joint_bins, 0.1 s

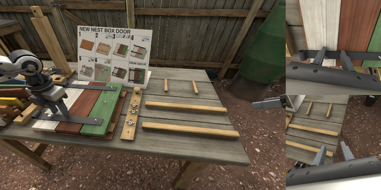R joints 31 73 -20 120 -100 70 6, 460 -295 161, 53 31 -79, 50 -86 -1, 44. L joints 106 84 -114 112 -92 82 23, 361 401 63, 0 0 -100, -9 -100 0, 44. Torso joints 315. Base. Head 12 42. Camera 122 18 435, 73 16 -67, 21 -98 0

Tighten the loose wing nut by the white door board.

128 128 128 128 128 128 128 103 128 131 129 134 127 129 131 103 128 128 128 128 128 128
